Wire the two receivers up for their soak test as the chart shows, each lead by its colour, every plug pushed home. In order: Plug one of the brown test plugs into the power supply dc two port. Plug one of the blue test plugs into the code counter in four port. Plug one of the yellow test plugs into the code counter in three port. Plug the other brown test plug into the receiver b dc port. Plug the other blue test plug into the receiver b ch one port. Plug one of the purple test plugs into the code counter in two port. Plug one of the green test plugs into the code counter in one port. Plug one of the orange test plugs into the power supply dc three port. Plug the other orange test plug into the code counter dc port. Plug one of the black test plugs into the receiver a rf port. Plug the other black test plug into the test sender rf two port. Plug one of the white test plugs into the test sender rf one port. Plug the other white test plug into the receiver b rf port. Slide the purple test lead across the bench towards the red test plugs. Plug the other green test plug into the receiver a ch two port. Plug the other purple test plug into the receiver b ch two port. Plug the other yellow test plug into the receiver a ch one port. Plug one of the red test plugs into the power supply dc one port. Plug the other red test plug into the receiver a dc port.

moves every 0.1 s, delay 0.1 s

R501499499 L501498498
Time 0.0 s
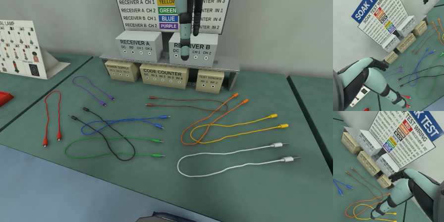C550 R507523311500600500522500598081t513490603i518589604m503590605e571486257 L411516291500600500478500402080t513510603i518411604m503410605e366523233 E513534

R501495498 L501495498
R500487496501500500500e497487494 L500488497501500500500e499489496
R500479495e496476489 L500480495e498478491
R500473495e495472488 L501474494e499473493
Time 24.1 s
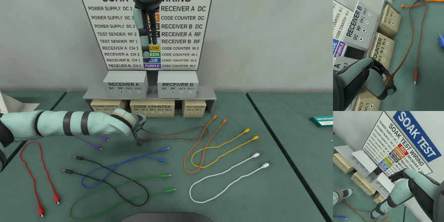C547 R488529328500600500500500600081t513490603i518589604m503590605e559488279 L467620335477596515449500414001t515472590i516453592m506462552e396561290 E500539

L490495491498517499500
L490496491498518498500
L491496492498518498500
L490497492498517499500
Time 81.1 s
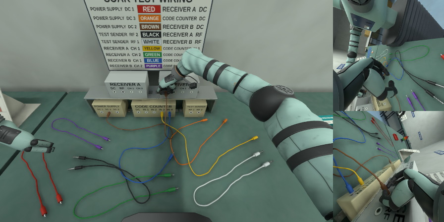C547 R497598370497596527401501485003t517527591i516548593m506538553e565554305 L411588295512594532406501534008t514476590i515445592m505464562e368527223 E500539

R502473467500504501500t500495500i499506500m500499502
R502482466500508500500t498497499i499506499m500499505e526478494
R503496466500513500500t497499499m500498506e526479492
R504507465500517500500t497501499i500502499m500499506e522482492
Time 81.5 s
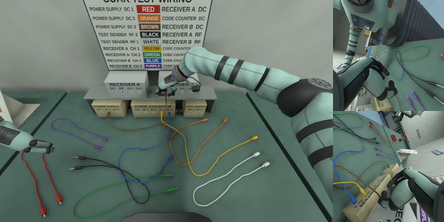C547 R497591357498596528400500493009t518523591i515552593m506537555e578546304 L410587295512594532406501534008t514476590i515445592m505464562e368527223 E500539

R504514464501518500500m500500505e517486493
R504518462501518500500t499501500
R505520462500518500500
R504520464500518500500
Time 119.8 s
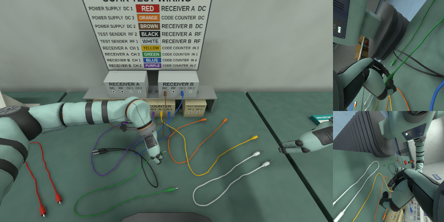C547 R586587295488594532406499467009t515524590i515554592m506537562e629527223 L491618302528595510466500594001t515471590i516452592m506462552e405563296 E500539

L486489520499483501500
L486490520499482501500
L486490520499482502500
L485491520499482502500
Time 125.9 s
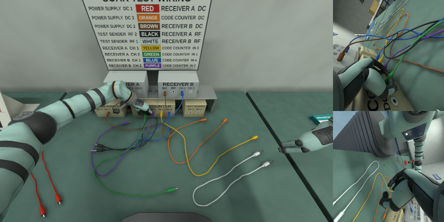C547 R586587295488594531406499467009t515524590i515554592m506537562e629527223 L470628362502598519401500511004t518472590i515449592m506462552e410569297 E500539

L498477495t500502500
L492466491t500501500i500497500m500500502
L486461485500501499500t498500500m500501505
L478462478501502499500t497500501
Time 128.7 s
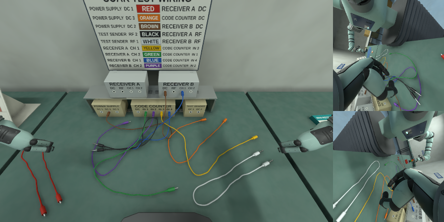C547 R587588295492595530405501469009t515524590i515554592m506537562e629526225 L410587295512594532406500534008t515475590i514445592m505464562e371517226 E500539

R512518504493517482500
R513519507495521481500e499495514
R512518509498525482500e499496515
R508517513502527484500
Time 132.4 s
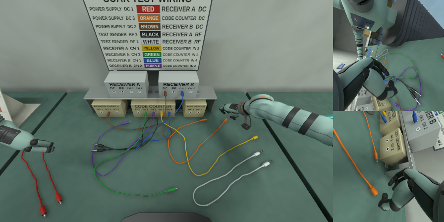C547 R578625359525594523431500572014t515521590i514558592m506537562e619564271 L410587295512594532406500534008t515475590i514445592m505464562e371517226 E500539

R499520497500497500500
R500517498500497500500
R500513499
R500510498
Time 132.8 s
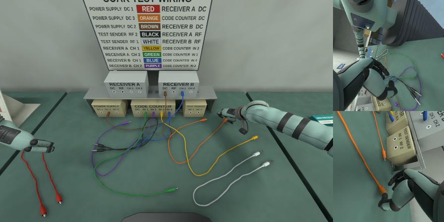C547 R577633358524594524428500570014t515521590i514558592m506537562e618569272 L410587295512594532406500534008t515475590i514445592m505464562e371517226 E500539

R499507498
R500504499
R500502499
R501502499
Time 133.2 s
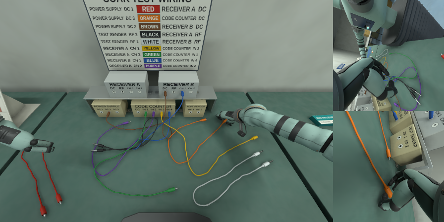C547 R577638358523594525428500569014t515521590i514558591m506537562e617571272 L410587295512594532406500534008t515475590i514445592m505464562e371517226 E500539

hold
Ri499501501
Rt499500501
hold
R501501499t500502500i500498501
R501499500t501505500i501496501
R502497500
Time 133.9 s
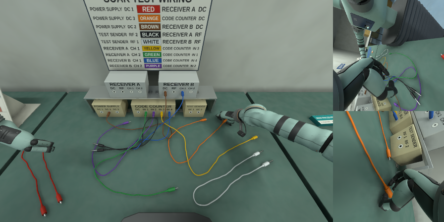C547 R577638359523594525428500569013t514521590i514557591m506537562e617571272 L410588295512594532406500534008t515475590i514445592m505464562e371517227 E500539

Ri501495500
Rt500502500i500495500
Ri500495500
Rt500502500i500495500
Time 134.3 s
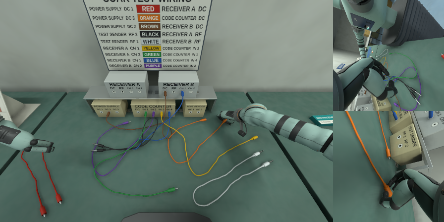C547 R577637358523594524428500569006t515526590i515551592m506537562e617571272 L410587295512594532406500534008t515475590i514445592m505464562e371517226 E500539

Rt500502500i501495500
Rt500499500i500499500
R500496499t500501498i500498498m500500499
R500493499t501504497i501496496m500500497
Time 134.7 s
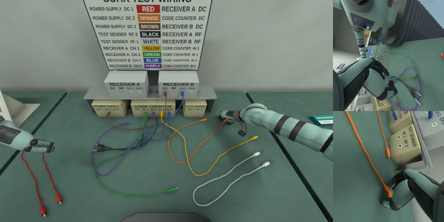C547 R577637358524594524428500569004t515526591i515549592m506537562e617571272 L410587295512594532406500534008t515475590i514445592m505464562e371517226 E500539

R500490499t501507497i501494496
R500489499t501506498i501495498m500500497
R500493499t500507498i501494498m500500497
R500497499
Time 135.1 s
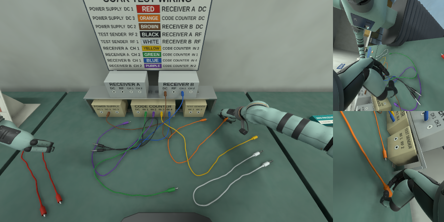C547 R577634359524594524428500569003t515527590i515548591m506537559e618569272 L410587295512594532406500534008t515475590i514445592m505464562e371517226 E500539

Ri501493497m500500497
hold
hold
R500486499t501509496i502491495m500500498
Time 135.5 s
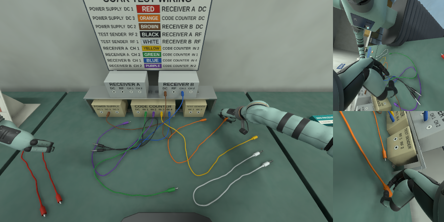C547 R577634359524594524428500569003t515527590i515548592m506537556e618569272 L410587295512594532406500534008t515475590i514445592m505464562e371517226 E500539

R499473498500499500500t502515492i503486491
R492467493500495501500t503520488i505482486
R484465487499491501500i504481486m500501498
R473467481498488502500t503520488i504481486
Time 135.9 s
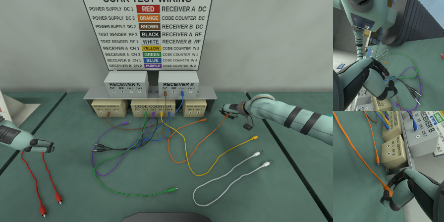C547 R575622357522594526424500565001t515528590i515547591m506537554e620563271 L410587295512594532406500534008t515475590i514445592m505464562e371517226 E500539

R464472475497486502500
R460476473496484502500
R458479473496484502500
R456481474496484502500
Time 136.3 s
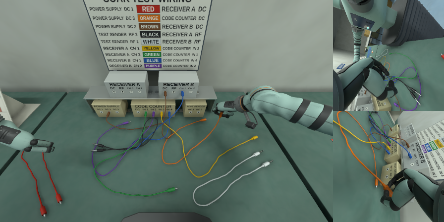C547 R559611346514596525412500547002t515529590i516547592m506538553e621557271 L410587295512594532406500534008t515475590i514445592m505464562e371517226 E500539

R454483476496484502500
R452485480496484502500
R450487484496484502500
R449488487496485501500e474501529
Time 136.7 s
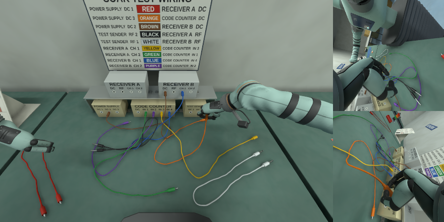C547 R538604337506597523403500525002t515529590i516547592m506538553e617556277 L410587295512594532406500534008t515475590i514445592m505464562e371517226 E500539

R450490490497485501500e469501530
R455491492497486501500
R464493494497489501500
R481496496
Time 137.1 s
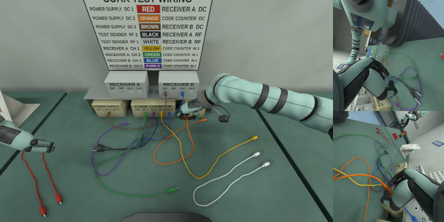C547 R517601333501598518400501503002t515529590i516547592m506538553e604557289 L410588295512594532406500534008t515475590i514445592m505464562e372517226 E500539

R495497498
hold
hold
hold
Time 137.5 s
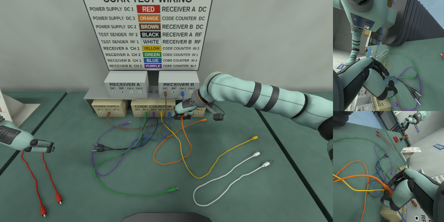C547 R513600332500598518400500500002t515529590i516547592m506538553e600557292 L410588295512594532406500534008t515475590i514445592m505464562e371517226 E500539

R501499499
hold
R502499499
hold
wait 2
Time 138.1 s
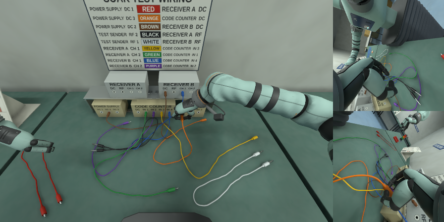C547 R514600332500598518400500500002t515529590i516547592m506538553e601557292 L410588295512594532406501534008t515475590i514445592m505464562e371517226 E500539

B500502500
B500510500
B500521500
B500532500
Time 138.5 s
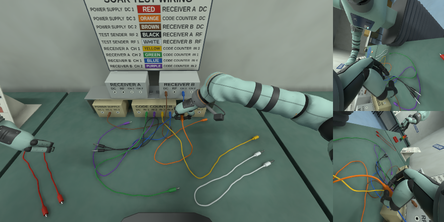C547 R513600332499598518400499500002t515529590i516547592m506538553e600557292 L410587295511594532406500534008t515475590i514445592m505464562e371517226 E500539

B500542500
B501550499
B501556499
R500499500 B500561500
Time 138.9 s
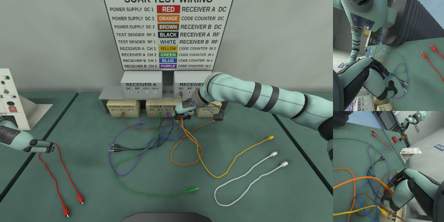C547 R513600332500598518400500500002t515529590i516547592m506538553e603557292 L410588295512594532406500534008t515475590i514445592m505464562e374517226 E500539

B500563500
B501564500
B501563500
B500559500
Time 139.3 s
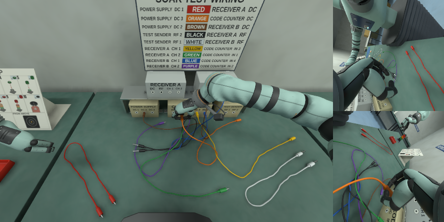C547 R514600333500598518400500500002t515529590i516547592m506538553e604557292 L410588295512594532406500534008t515475590i514445592m505464562e375517226 E500539

B500554500
B500547500
Rt503519489i505480485 B500537499
B500527499
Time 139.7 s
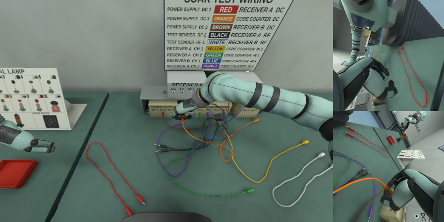C547 R514600332500598518400500500002t515529590i516547592m506538553e603557292 L411588295512594532406501534008t515475590i514445592m505464562e373517226 E500539

B500517500
hold
hold
hold
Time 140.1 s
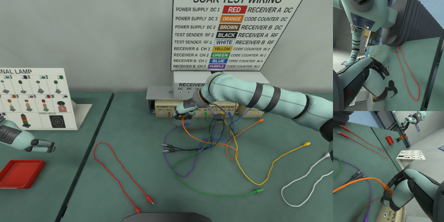C547 R515600333500598518400500501002t515528590i515547592m506538553e602557292 L411588295512594532406501534008t515475590i514445592m505464562e373517226 E500539

hold
hold
hold
hold
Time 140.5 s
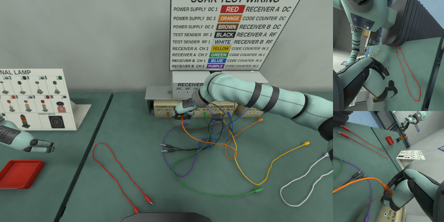C547 R513600333500598518400500500002t515528590i515547592m506538553e600557292 L410587295512594532406500534008t515475590i514445592m505464562e371517226 E500539

hold
R502501499
R499514502
R497528506
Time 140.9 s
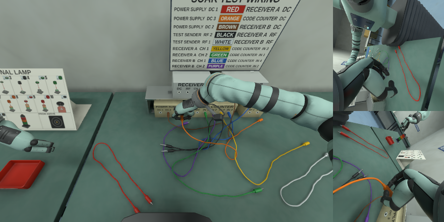C547 R513602333500598518400500500002t515528590i515547592m506538553e601558292 L410588295512594532406500534008t515475590i514445592m505464562e371517226 E500539

R496538510
R496542513
R497539520
R499532526
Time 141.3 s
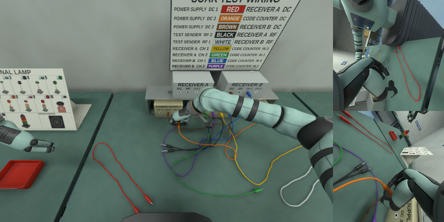C547 R511619338500599517400500500002t515528590i515547592m506538553e596568293 L410588295512594532406500534008t515475590i514445592m505464562e372517226 E500539

R500522527501499500500
R500513526
R501505521
R501501515
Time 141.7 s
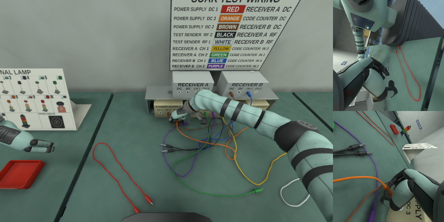C547 R511629350500599517400500499002t515528590i515547592m506538553e587575295 L410588295512594532406500534008t515475590i514445592m505464562e372517226 E500539

R501499508
R501498502
R501498500
hold
hold
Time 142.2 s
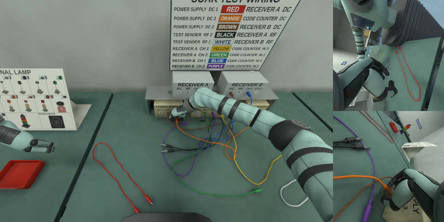C547 R511629354500598518400500499002t515528590i515547592m506538553e584575296 L410588295512594532406500534008t515475590i514445592m505464562e372517226 E500539

hold
hold
R500498499
R500497499
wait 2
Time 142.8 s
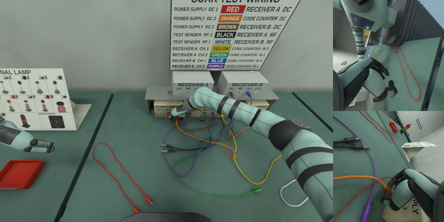C547 R511629354500598518400500499002t515528590i515547592m506538553e584575296 L410588295512594532406501534008t515475590i514445592m505464562e372517226 E500539

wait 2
R501499503497499500500
R501499507495498500500
R501498508496499500500
R501498507
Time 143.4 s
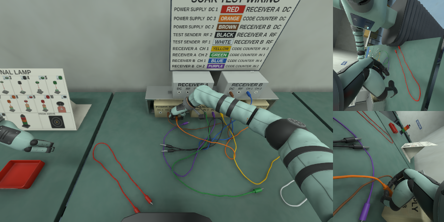C547 R511629355500599515400500498002t515528590i515547592m506538553e580575298 L410588295512594532406500534008t515475590i514445592m505464562e371517226 E500539

R500498505500499500500
R501498505
R501498504501501500500t502519489i505480483
R501498502503503500500
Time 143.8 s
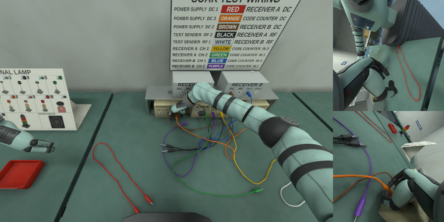C547 R511629359499599512400500497002t515528590i515547592m506538553e577575299 L410588295512594532406500534008t515475590i514445592m505464562e372517226 E500539

R501498501503503500500
R501499501502502500500
hold
hold
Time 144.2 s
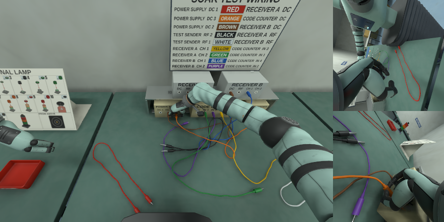C547 R511629360500599515400500500002t515528590i516547592m506538553e578575299 L410588295512594532406500534008t515475590i514445592m505464562e372517226 E500539

hold
R502498502500498500500
R503497503500496500500
R503497504500496500500
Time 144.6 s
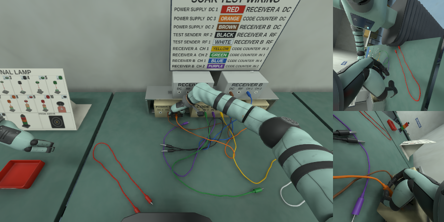C547 R511629360500599515400500499002t515528590i516547592m506538553e577575299 L410588295512594532406500534008t515475590i514445592m505464562e372517226 E500539

R502498505500496500500
R502498505502497501500
R502498506503497501500
R503499507502497500500
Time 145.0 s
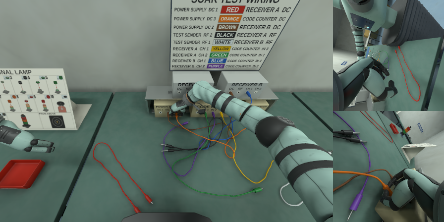C547 R511629361499599516400500493002t516528590i516547592m506538553e575575300 L410588295512594532406500534008t515475590i514445592m505464562e372517227 E500539

R503499507502498500500
R502498507
R503498507
Rt500520488i504481486
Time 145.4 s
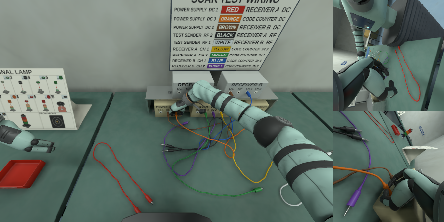C547 R511629363498598519401500489001t517529590i516547592m506538553e574575300 L410588296512594532406501534008t515475590i514445592m505464562e372517227 E500539

R504499506500500500500
hold
hold
R503499503t499515492i503484490
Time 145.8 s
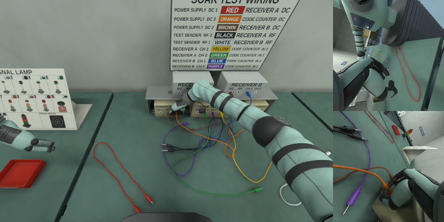C547 R511629364498598519401500489001t519529590i516547592m506538553e573575301 L410588296512594532406500534008t515475590i514445592m505464562e372518228 E500539

R503499500t499505498i501494497
R503498493t500499500i500501500
R503495486t500499500
R502485478t501498499i500501499
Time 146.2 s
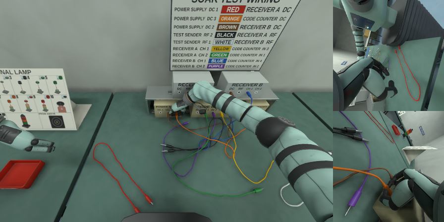C547 R511628362498598519401500489002t517528590i516549592m506538553e576575299 L410588296512594532406501534008t515475590i514445592m505464562e372517227 E500539

R502474471t501497499i500501499e527487496
R501469468t499496500i499505499m500499503e526482496
R501469468t498498501i499505500m500499506
R500474469t497499501m500498506
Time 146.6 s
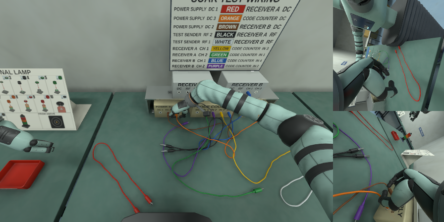C547 R511618349498598520401500489007t518525589i515552591m506537554e587570297 L410587295512594532406500534008t515475590i514445592m505464562e371517226 E500539

R500481471m500499506
R501489481t498500500
Rm499501503
hold
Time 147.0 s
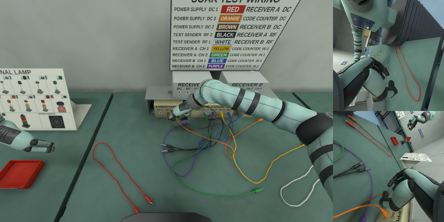C547 R511611340498598520401500489008t515525590i515554592m506536561e595565294 L410588295512594532406501534008t515475590i514445592m505464562e371517226 E500539

hold
Rm500500501 B500496500
B501484500
B501469501
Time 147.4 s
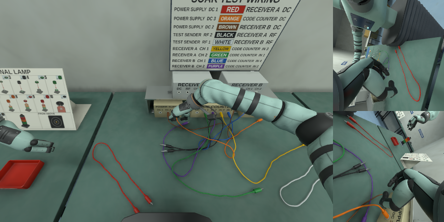C547 R512611339498598519401500489008t515525590i515555592m505537562e595565294 L411588295513594532406501534008t515475590i514445592m505464562e372517226 E500539

B501457501
B502453501
B502456501
B501466501
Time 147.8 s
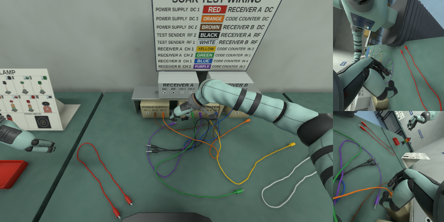C547 R512611340497598519401499489008t515525590i515555592m505537562e595566294 L411587295512594532406500534008t515475590i514445592m505464562e371517226 E500539

B501481500
hold
hold
hold
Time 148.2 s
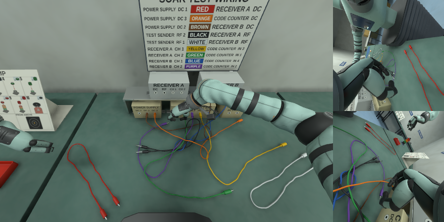C547 R510611339498598519401500489008t515525590i515555592m505537562e593565294 L409588295512594532406500534008t515475590i514445592m505464562e371517226 E500539

hold
hold
hold
hold
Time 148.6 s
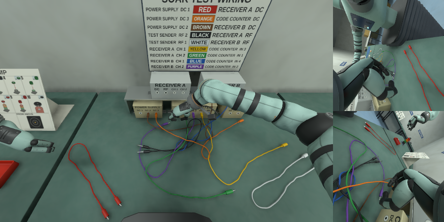C547 R511611339498598519401500489008t515525590i515555592m505537562e594565294 L410587295512594532406500534008t515475590i514445592m505464562e371517226 E500539

hold
R515489498501503500500t499496501i499503500
R532479496502506500500i499504500
R542477494502508500500
